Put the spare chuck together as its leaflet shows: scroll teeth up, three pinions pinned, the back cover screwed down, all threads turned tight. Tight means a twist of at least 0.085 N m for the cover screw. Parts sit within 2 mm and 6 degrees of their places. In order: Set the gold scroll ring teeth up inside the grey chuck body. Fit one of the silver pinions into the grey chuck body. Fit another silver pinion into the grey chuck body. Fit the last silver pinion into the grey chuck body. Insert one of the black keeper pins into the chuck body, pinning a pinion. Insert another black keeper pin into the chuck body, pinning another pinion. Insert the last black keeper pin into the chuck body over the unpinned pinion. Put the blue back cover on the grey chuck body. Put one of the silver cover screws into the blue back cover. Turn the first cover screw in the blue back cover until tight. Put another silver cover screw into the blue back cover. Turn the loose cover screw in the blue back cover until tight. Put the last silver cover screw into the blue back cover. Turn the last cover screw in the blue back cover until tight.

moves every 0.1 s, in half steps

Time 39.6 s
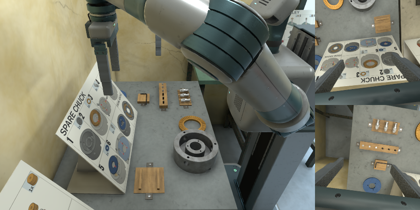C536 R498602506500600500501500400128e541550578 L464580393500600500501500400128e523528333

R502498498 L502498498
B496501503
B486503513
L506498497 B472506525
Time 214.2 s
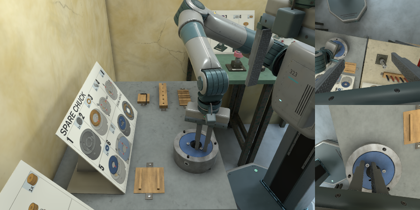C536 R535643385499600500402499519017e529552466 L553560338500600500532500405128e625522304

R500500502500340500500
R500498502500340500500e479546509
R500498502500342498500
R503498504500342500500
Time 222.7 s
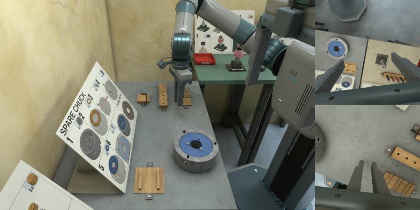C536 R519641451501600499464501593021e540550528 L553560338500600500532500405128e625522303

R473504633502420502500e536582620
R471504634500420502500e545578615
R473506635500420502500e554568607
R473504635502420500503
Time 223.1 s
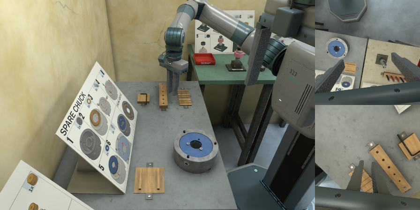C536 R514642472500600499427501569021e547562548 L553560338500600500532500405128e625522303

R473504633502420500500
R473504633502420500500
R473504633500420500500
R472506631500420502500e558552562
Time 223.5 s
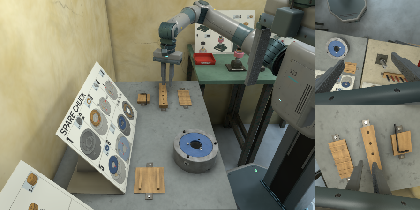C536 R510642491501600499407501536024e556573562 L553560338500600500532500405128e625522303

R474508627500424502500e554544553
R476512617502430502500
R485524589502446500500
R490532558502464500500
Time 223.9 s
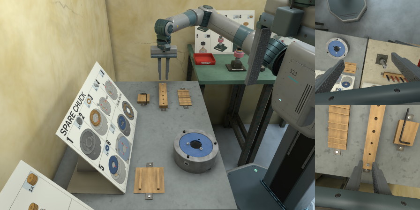C536 R505645511501600499400501495024e565580571 L553560339500600500532500405128e625522303

R496528529
R499516510502492502500
hold
hold
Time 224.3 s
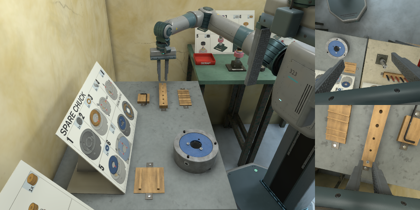C536 R504649514500600500401500490024e566582572 L553560338500600500532500405128e625522303

hold
hold
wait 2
R501496496
hold
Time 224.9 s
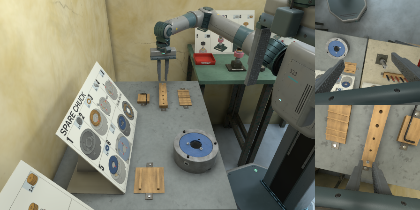C536 R504648514500600500401500490024e566582572 L553560338500600500532500405128e625522303

R503496495
hold
hold
hold
R502510498
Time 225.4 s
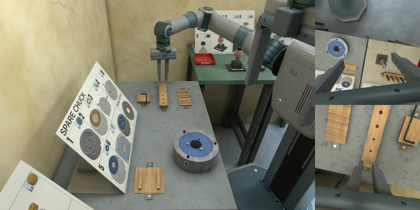C536 R504648513500600500401500490024e566582572 L553560338500600500532500405128e625522303

R502522498
R502534498
R502536500e494518499
R502526500
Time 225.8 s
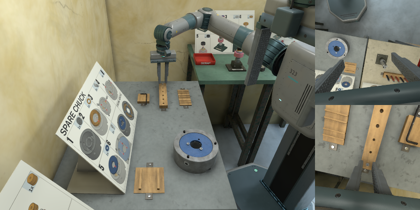C536 R504653513500600500401500490024e566583572 L553560338500600500532500405128e625522303

R502514500
hold
hold
hold
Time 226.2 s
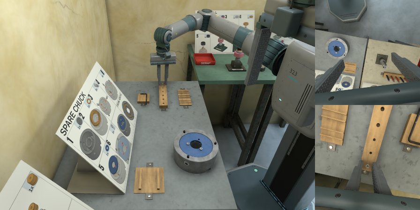C536 R504655513500600500401500490024e566585572 L553560338500600500532500405128e625522303

R502496500500500500476
hold
hold
R502498498
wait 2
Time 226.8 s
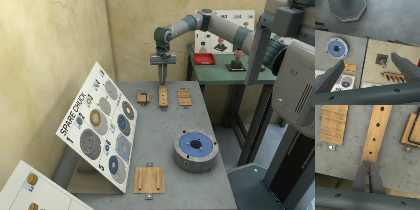C536 R504655513500600500401500490009e566585572 L553560338500600500532500405128e625522303

R502480500
R504460497500498500500
R506428487500492500500
R510410472500480500500
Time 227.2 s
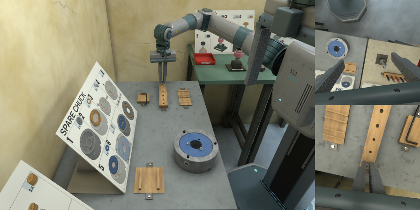C536 R504650513500600500401500489009e566584572 L553560339500600500532500405128e625522303

R516416443500460500500
R522438416500440500500
R527464395500426500500e451454453
R532480384500418500500
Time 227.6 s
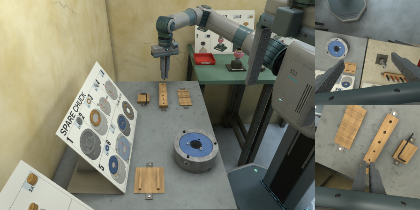C536 R507639502500600500408500462009e561578567 L553560338500600500532500405128e625522303

R532488382500416500500
R533490382500416500500
R533492382498416500500
R533494382498416498500e441464430
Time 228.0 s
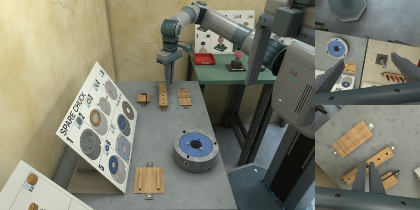C536 R512638483500600501435500424009e552572558 L553560338500600500532500405128e625522304

R533494380498416498500
R531494380500416500500
R533492380498414500500
R533492382498414500500e442474407
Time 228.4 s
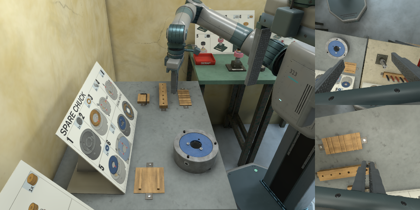C536 R517637464500600501477501403009e543566545 L553560338500600500532500405128e625522304

R533492382498416498500e446474403
R532492382500416500500
R532494382500416500500
R532494382498416500500
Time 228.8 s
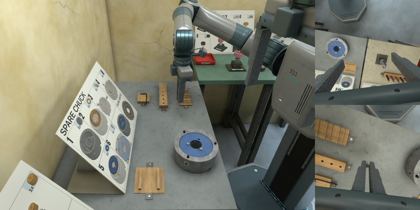C536 R522636445500600501524501403009e534562529 L553560338500600500532500405128e625522304

R532494382498416500500e456492391
R532494382498416500500e462490388
R532492382498414500500
R533492382498414500500
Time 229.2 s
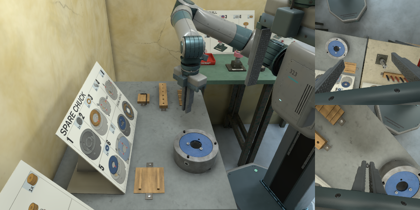C536 R527635427500600500565500424009e528561511 L553560338500600500532500405128e625522304

R533494382498414500500
R532494384498416500500e477508380
R530494389500420500500e483508383
R528496397500426500500e489508393
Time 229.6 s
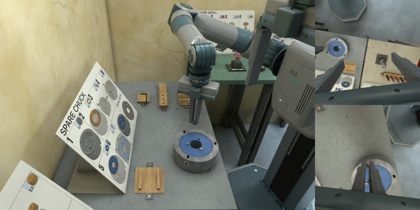C536 R532635408500600500593500462009e524561492 L553560338500600500532500405128e625522303

R523508420498442500500
R517518447498460500500
R508518475
hold
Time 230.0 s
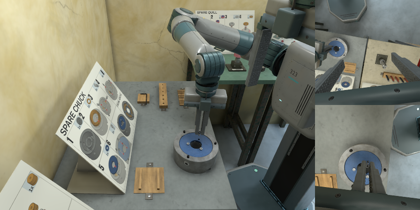C536 R535637397500600500599500488009e523563481 L553560338500600500532500405128e625522304

hold
hold
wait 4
R501500504
hold
